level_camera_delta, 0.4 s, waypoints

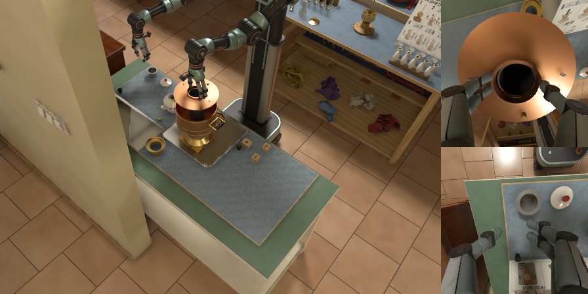R -395 1515 1784, 0 100 0, 77 0 -64, 40, tips 0 -29 145, 12 28 146, -12 27 146. L -63 1289 1295, 0 100 -1, -57 1 82, 76, tips 0 50 145, 12 -42 147, -12 -43 147. Base. Camera 1664, 3 80 61, 100 -4 0

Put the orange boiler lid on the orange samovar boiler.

R500500500t500500500i500500500m500500500 L500510500500500500485t500472496i500524496m500523496 B500500500
